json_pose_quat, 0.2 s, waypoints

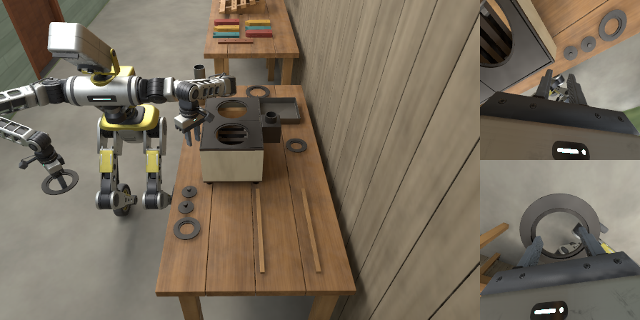R 357 -165 64, 0 0 -100, -71 -71 0, 71. L 331 398 256, 0 0 -100, 74 -68 1, 30. Base. Camera 1315 582 1065, -73 -1 -68, 0 100 -1
{"right": {"position": [0.357, -0.165, 0.064], "rotation": [0.002, 0.924, -0.382, 0.000], "gripper": 0.071}, "left": {"position": [0.331, 0.398, 0.256], "rotation": [0.003, 0.915, 0.403, 0.001], "gripper": 0.030}, "base": [0.000, 0.000, 0.000]}

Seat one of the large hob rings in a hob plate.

{"right": {"position": [0.357, -0.165, 0.065], "gripper": 0.074}, "base": [-0.009, 0.000, -0.003]}
